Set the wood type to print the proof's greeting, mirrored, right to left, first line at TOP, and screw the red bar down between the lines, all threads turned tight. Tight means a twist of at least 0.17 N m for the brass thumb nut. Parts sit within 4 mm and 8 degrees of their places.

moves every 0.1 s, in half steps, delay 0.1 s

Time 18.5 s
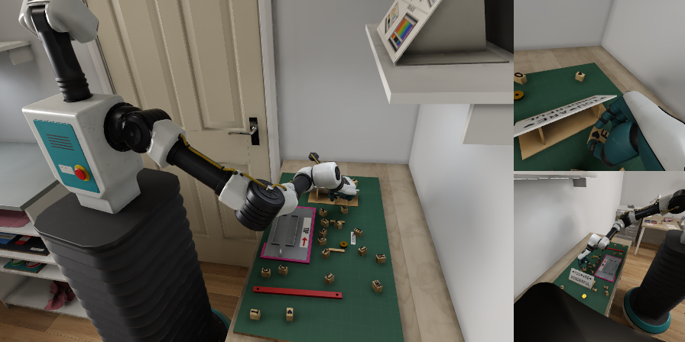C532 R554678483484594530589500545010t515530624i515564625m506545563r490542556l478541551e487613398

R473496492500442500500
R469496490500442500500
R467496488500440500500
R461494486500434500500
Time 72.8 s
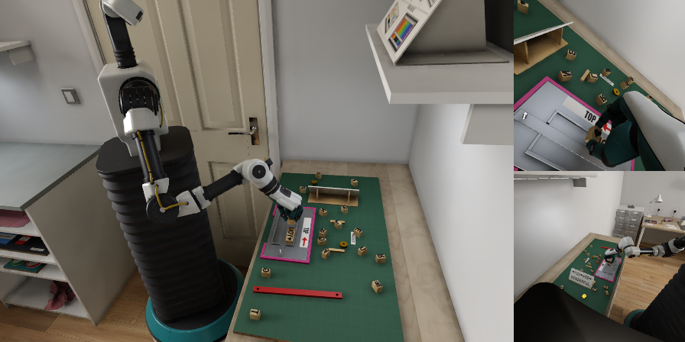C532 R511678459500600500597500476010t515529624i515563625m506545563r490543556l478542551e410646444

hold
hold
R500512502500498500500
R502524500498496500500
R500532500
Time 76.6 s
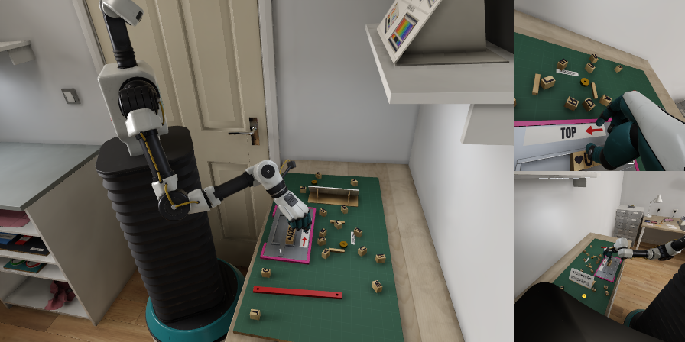C532 R518680449509599507563500423018t516524624i515569625m507544574r490540566l478539560e418648451

R529498458505602484500
R529498458503602484500
R530498460501600484500
R530496460497600484500
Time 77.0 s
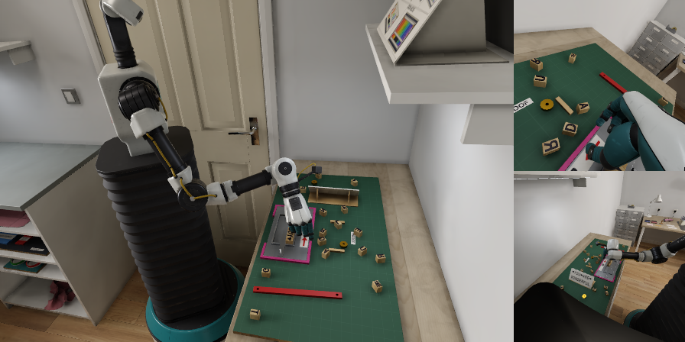C532 R524680440523597501502500400018t516524624i515569625m507544574r490540566l478539560e431647462

R528496464495594484500
R524496470493580486500
R519498479493560490500
R511496485496540494500
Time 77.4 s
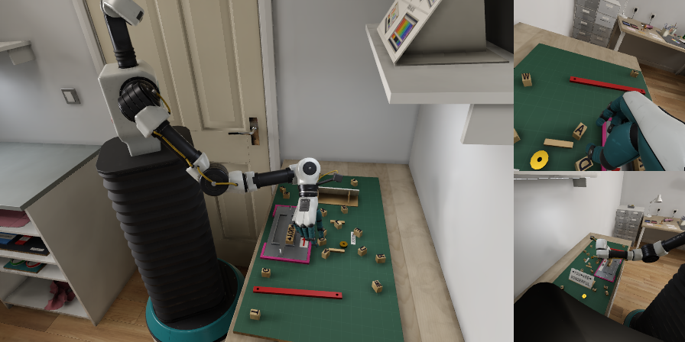C532 R530680433527595483446500416018t516524624i515569625m507544574r490540566l478539560e449639470

R504496492498522496500
hold
hold
R496496500500500500500
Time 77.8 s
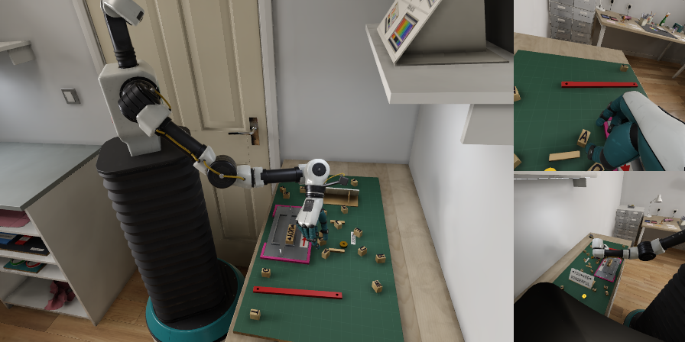C532 R531680431526594478435500424018t516524624i515569625m507544574r490540566l478539560e456633473

hold
R498496502
hold
R498496502
R500500498
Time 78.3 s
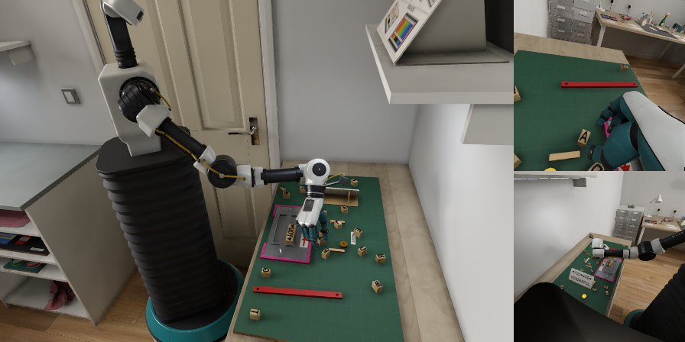C532 R531680431526594478435500424018t516524624i515569625m507544574r490540566l478539560e456633473

R504506496
R509514491
R511520491500502500500
R510518493
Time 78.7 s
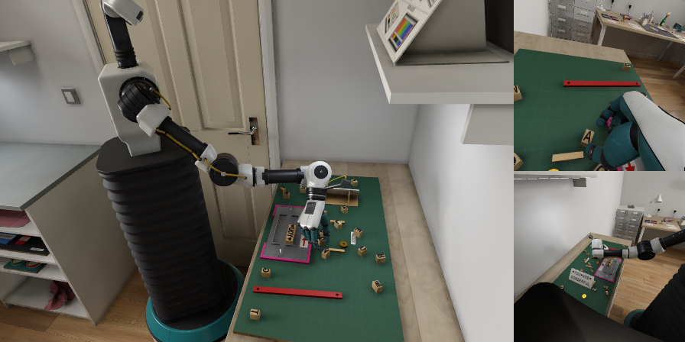C532 R533682430526594478435500424018t516524624i515569625m507544574r490540566l478539560e457632473

R508512496
R504514498
R500518500
R496514500
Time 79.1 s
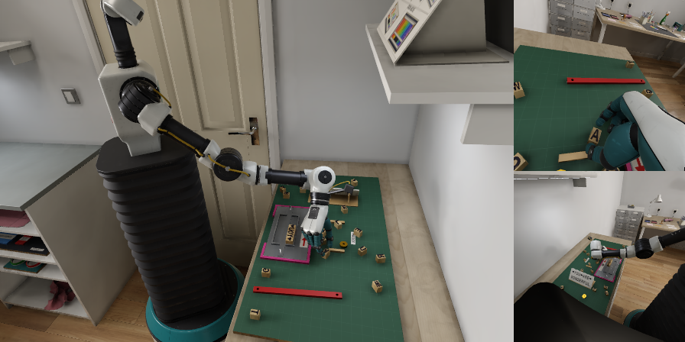C532 R535686429526594477434500425018t516524624i515569625m507544574r490540566l478539560e461628475

hold
hold
hold
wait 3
R494494500
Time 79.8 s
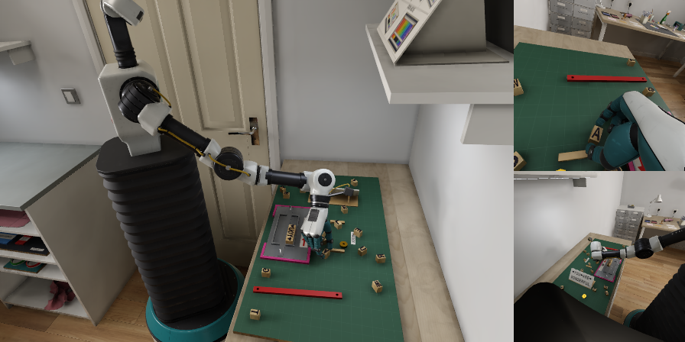C532 R535688429526594478434500425018t516524624i515569625m507544574r490540566l478539560e462627475

hold
hold
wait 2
R498496502t500504500i500496500
hold
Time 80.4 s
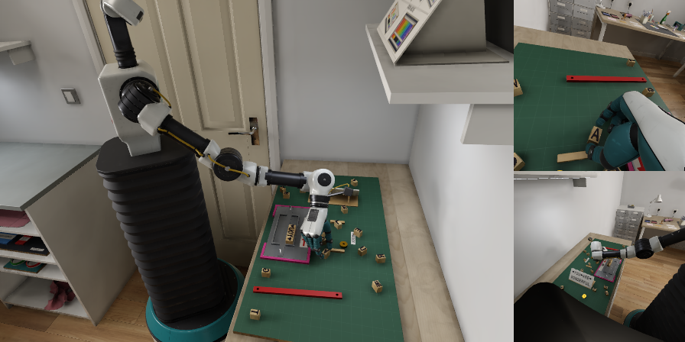C532 R534688428526594478434500425018t516524624i515569625m507544574r490540566l478539560e461628475

Rt500504500i500496500
Rt499504500i500496500
Rt499504500
Rt500503499i500497499
Rt501507498i501493498m500500497r500501498l501501498
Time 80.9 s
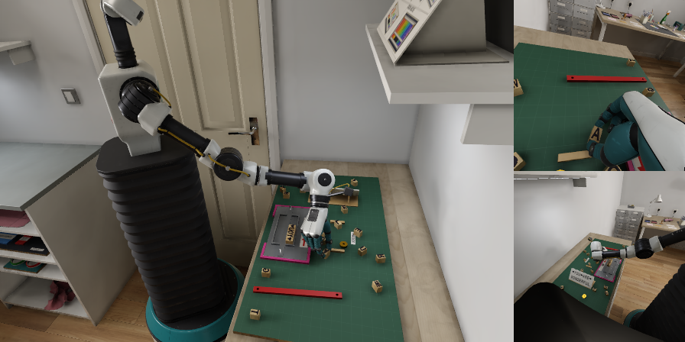C532 R535688428526594477434500425011t515528625i515565626m507544574r490540566l478539560e461628475

Rt501510497i502490497r500500497
Rm500500497l501500497
Rt501510497i501489497m500500497r500500497l500500497
Rm500500497r500500497
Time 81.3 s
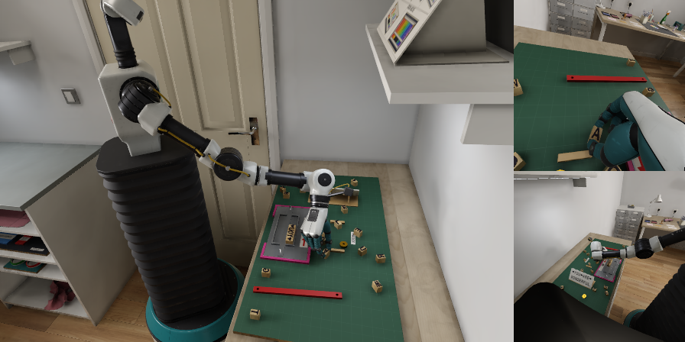C532 R535688428526594478434500425009t515530624i516564625m507544571r490540563l479540557e461628475

Rm500500497r500500497l500500498
Rm500500497r500500497l501501498
hold
R496488500m500500497r500501497l500501498
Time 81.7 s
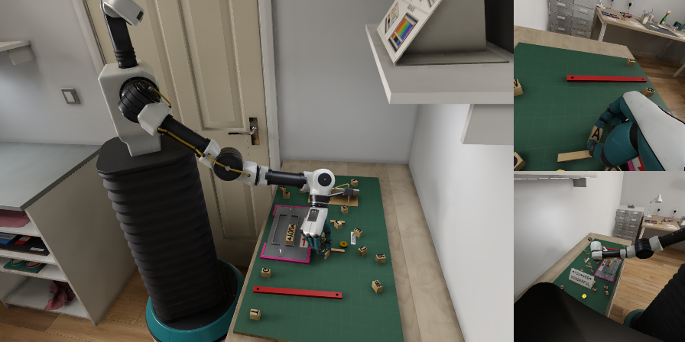C532 R535688428526594478434500425009t515530624i515564625m507544567r490540559l479540554e461628475

R496476500
R496464502m500500497l500500498
R496454504500498500500
R493456508500488500500t501510498m500501498r499501499l500501499
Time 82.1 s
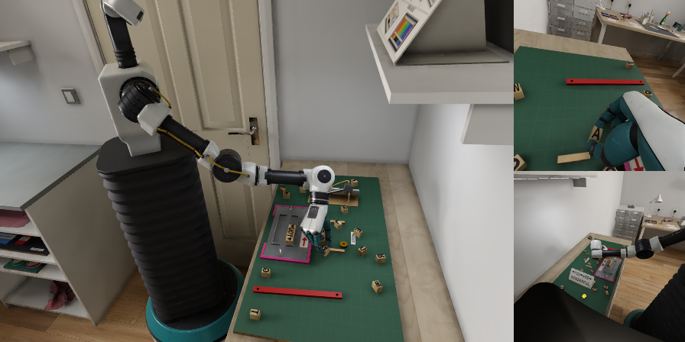C532 R534684429526594478434500425009t515530624i515564625m507544564r491541557l479541552e460629474

R487468513500474500500
R479482523500458500500
R474490532498442500500r500502499
R469494542498428500500
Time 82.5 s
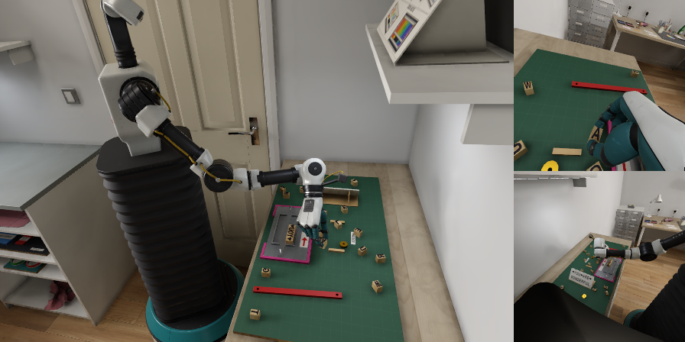C532 R532679432529594483450500413010t515529624i515564625m507545563r490542556l478542551e453636471

R463496548500414500500
R461494552500406500500
R459494555500400500500
R461494556500398498500
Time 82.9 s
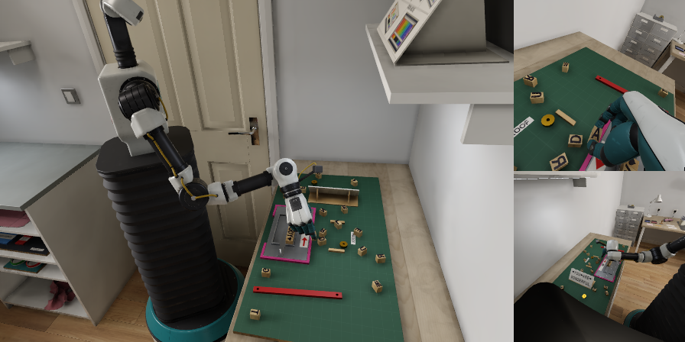C532 R526679441534594501505500400010t515529624i515564625m507545563r490543556l478542551e431647463

R461496556500398500500
R466496558502398500500
R468496558502400500500
R469496556502404500500
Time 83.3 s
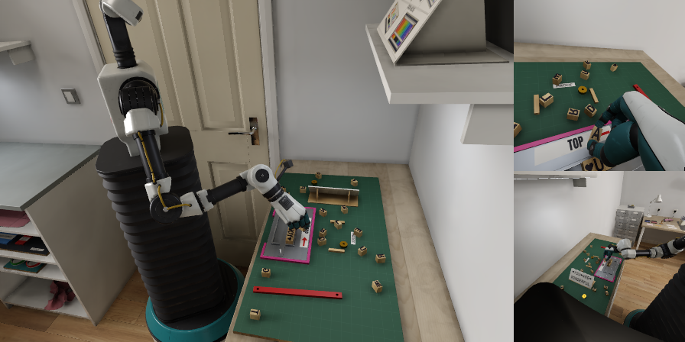C532 R518678452525594522566500425010t515529624i515564625m507545563r490543556l478542551e412647447

R473496548500418500500
R480494539502434500500
R488496527502454500500
R493496516502472500500
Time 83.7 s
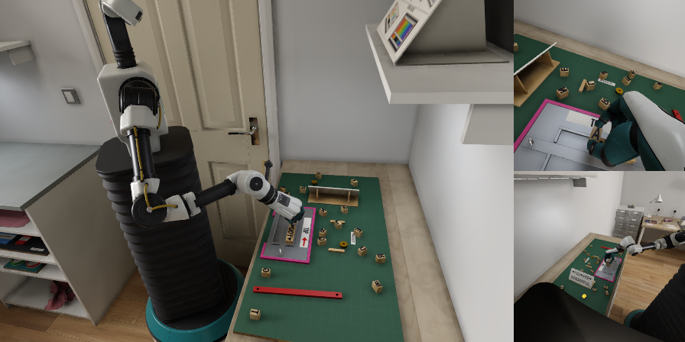C532 R513678461511594532595500467010t515529624i515564625m507545563r490543556l478542551e406637431

R496498508500486500500
hold
hold
hold
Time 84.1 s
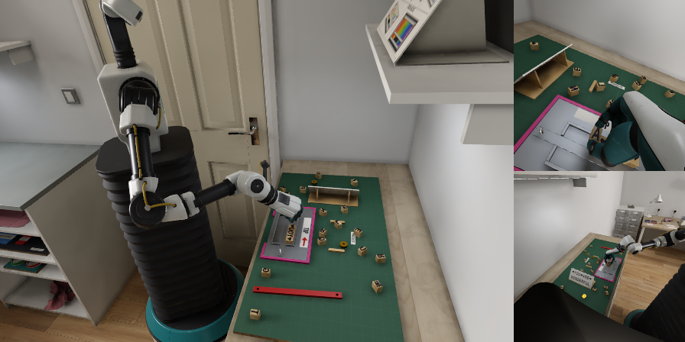C532 R512678463508594533597500476010t515529624i515564625m507545563r490543556l478542551e406634427

hold
hold
R504498502
R504500502
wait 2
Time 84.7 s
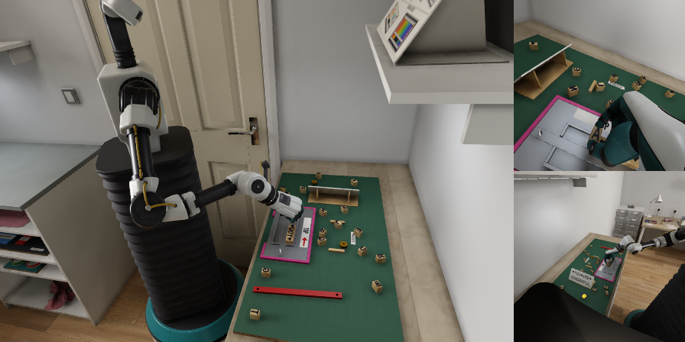C532 R512678462508594533597500476010t515529624i515564625m507545563r490543556l478542551e407634428

hold
R498508502500502500500
R498520502
R498530502
R498526502500502500500
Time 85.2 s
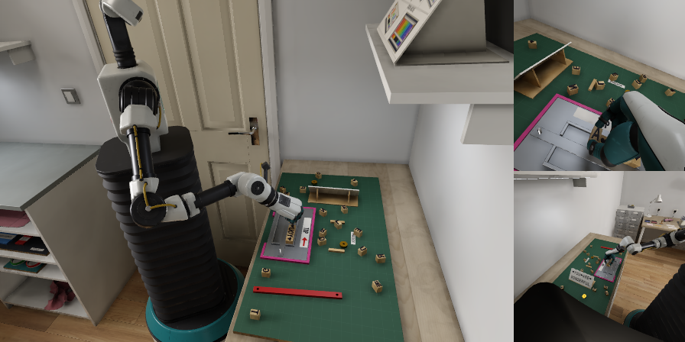C532 R512680462508594533597500475010t515529624i515564625m507545563r490543556l478542551e406636429

R498518500
R500510500
R504504500
R506500500
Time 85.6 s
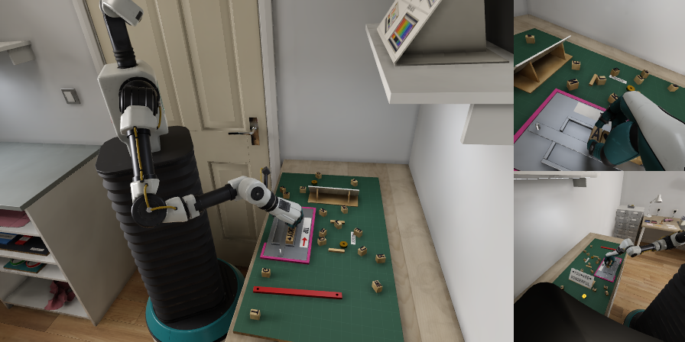C532 R512685462509594533597500475010t515529624i515564625m507545563r490543556l478542551e405638432

R504500500
R502502500
R500502498
hold
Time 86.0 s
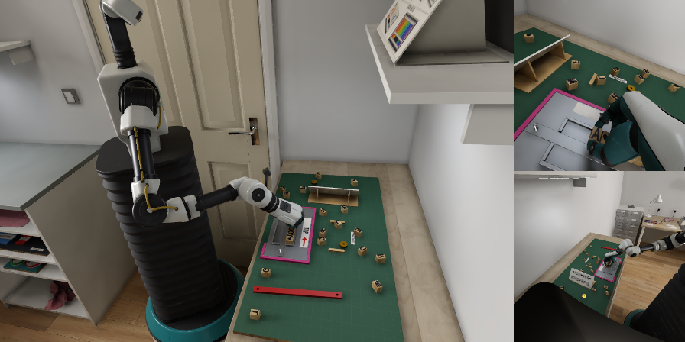C532 R512685462509594533597500475010t515529624i515563625m507545563r490543556l478542551e406638433

hold
hold
Rt501508498i501493498
Rt500503499i500498499
Rt500499500i500501500
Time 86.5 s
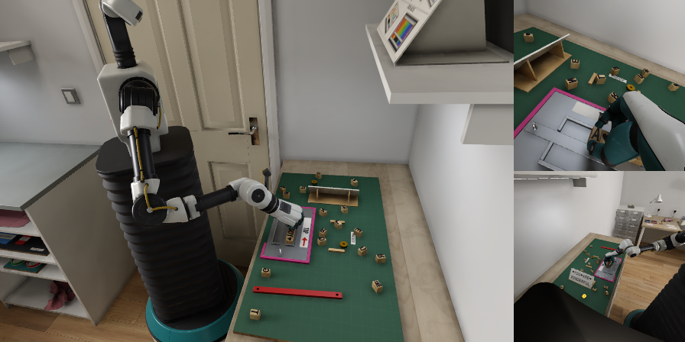C532 R512686461509594533597500475010t515529624i515563625m507545563r490543556l478542551e405638432

Rt500497500i500503500
Rt500496500i500504500
R500498502
Rm500499502r500499502l500499501
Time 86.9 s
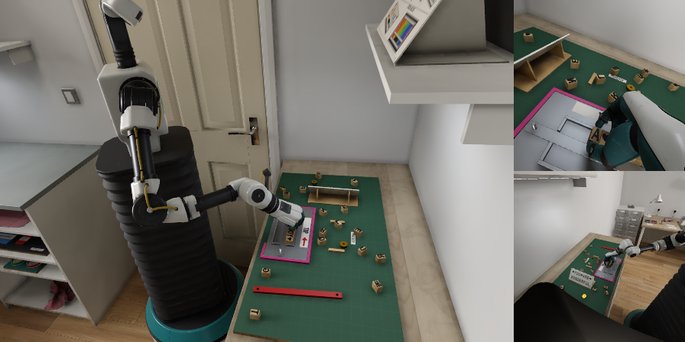C532 R512686461509594533597500475015t515526624i515566625m507545563r490543556l478542551e405638432

Ri500501500m500499506r500498504l501498503
Ri500501500m499500507r500496505l501498506
R500490504m499500506r500499506
R500480504m500500506r500500504
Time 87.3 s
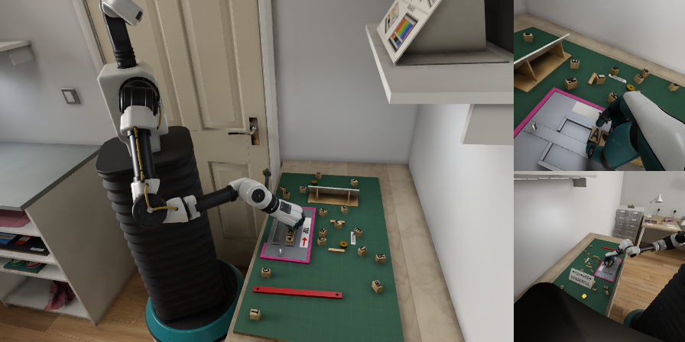C532 R512686461509594533597500475017t515524624i515568625m507544568r490541560l479540554e405638432

R500470504m500499504r500501503l500500502
R504466502498494500500m500500502r500500502l500500502
R518470497494480502500m500500501r500500502
R533480490488462503500m500500501
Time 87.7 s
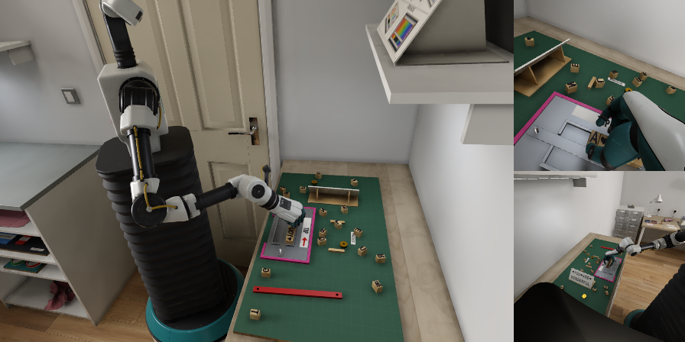C532 R513681462508594533597500476017t515524624i515569625m506543573r490541564l479539558e406636430

R547488485482444501500r500500501
R555494481480434499500
R559496480478428497500
R559498480476426493500
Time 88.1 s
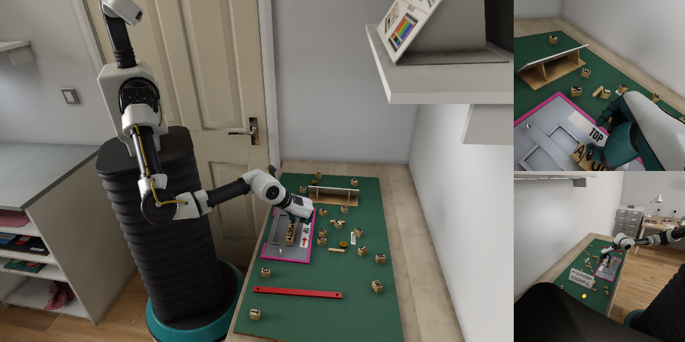C532 R520679458498597524600500508017t515524624i515569625m506543574r490541565l479539559e418632428

R557498482477422491500
R559496480477420487500
R555496481479426485500
R539496488485442487500
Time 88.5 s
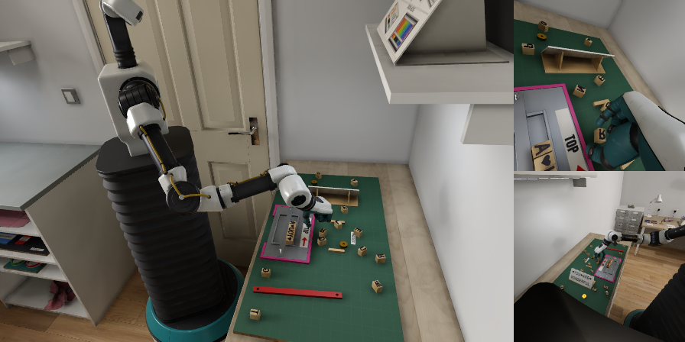C532 R531680454494600508583500555017t515524624i515569625m506543574r490541566l479539559e435631437

R522498493492464493500
R508496496496482496500
hold
hold
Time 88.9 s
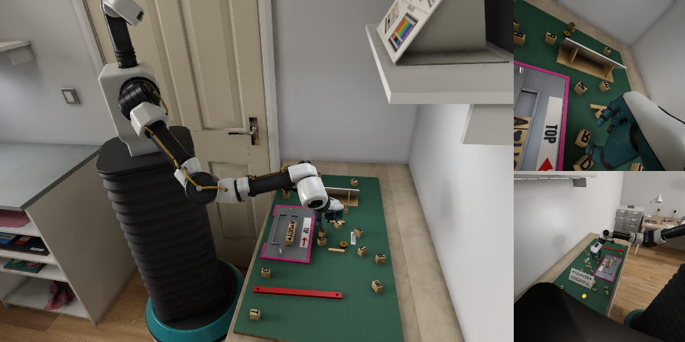C532 R538680451499600501564500576017t515524624i515569625m506543574r490541566l479539559e446629443

hold
R498496502
hold
hold
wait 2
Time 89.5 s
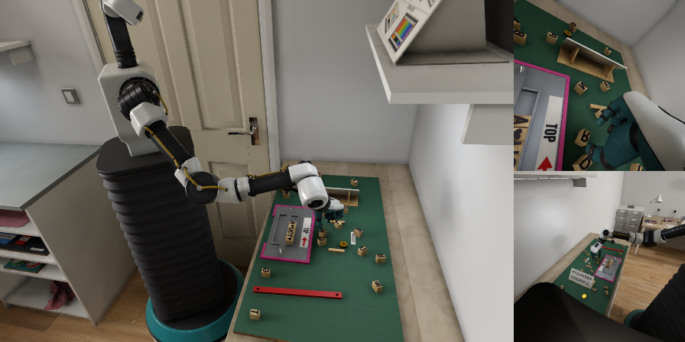C532 R538680451499600501564500577017t515524624i515569625m506543574r490541566l479539559e446629443

R496494500
hold
hold
R496496502
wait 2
R496504502498500498500
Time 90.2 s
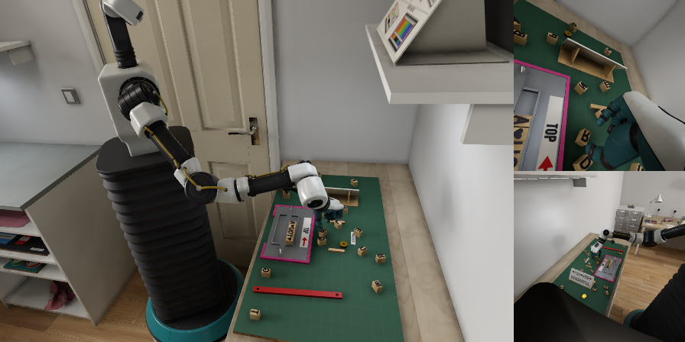C532 R538679451499600501564500577017t515524624i515569625m506543574r490541566l479539559e445629443

R494512502
R492522504
R492526506
R492528504
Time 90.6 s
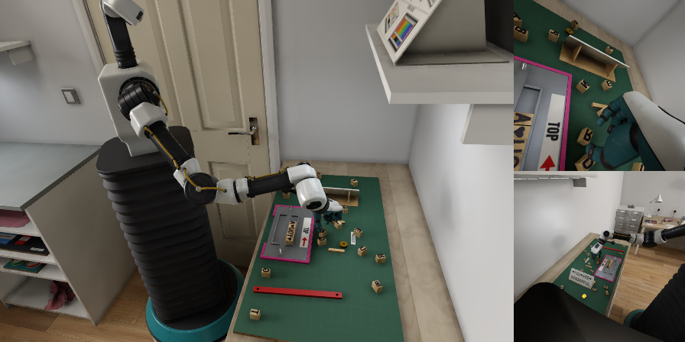C532 R537682451500600500564500577017t515524624i515569625m506543574r490541566l479539559e445630443

R494528502
R498518500
R498506502
hold
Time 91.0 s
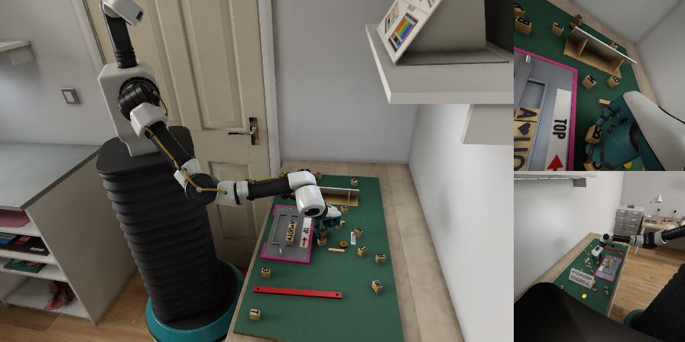C532 R536688452500600500564500577017t515524624i515569625m506543574r490541566l479539559e445631445

hold
hold
Rt500505500i500497500
R498496502
Ri500497500
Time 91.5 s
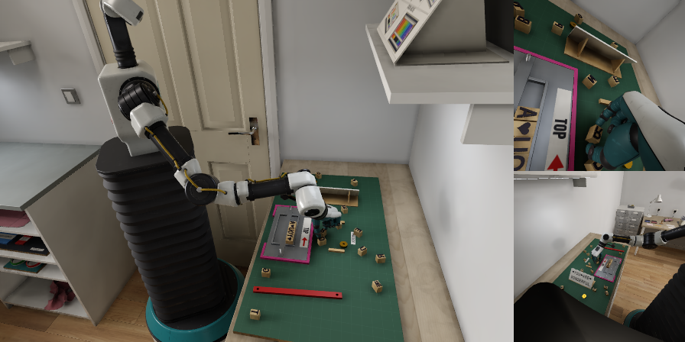C532 R536688452500600500564500577016t515525624i515569625m506543574r490541566l479539559e445631445

Rt500504500i500497500
Ri500497500
Rt500499500i500499500
Rt500503499i500497499
Rt500508498i501493498m500500498r500500498l500500498
Rt501512497i501490498m500500497r500500497
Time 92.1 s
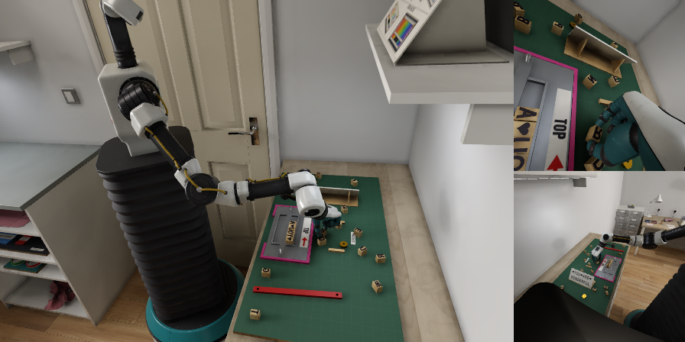C532 R537688452500600500564500577011t515529624i515566625m506543574r490541566l479539559e445631445

Ri501491498m500500497l501500497
Ri501490497m500500497r500500497
Rm500500497r500500497l501501498
Rm500500497l500501498
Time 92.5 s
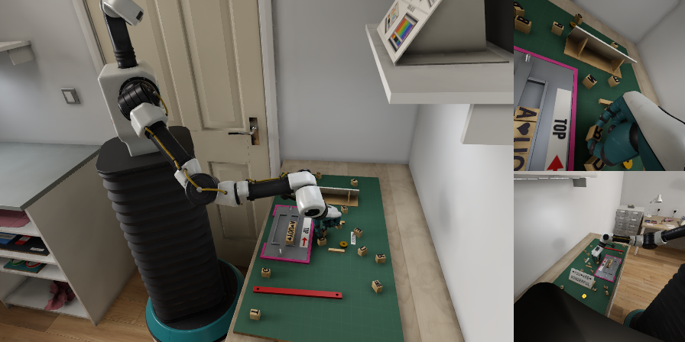C532 R537688452500600500564500577008t515531624i515565625m507543570r490541562l479539556e445631445

Rt501511497m500500497r500500497l500500498
Rm500500497l500500498
hold
R498492502m500500497r500501498l500501498
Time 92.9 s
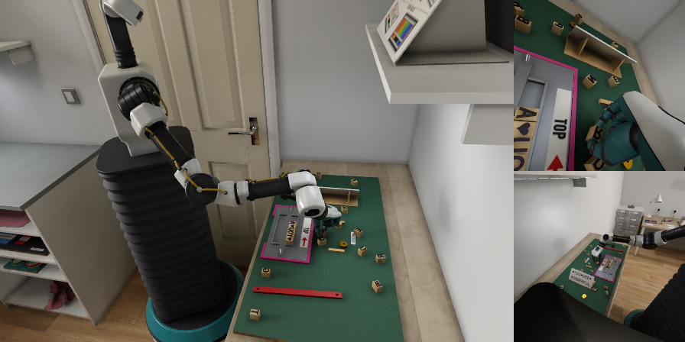C532 R537688452500600500564500577008t515531624i515565625m507543567r490541559l479540554e445631445

R498482502
R496468502
R494456500m500501499r499501499l500501499
R486454501500492500500
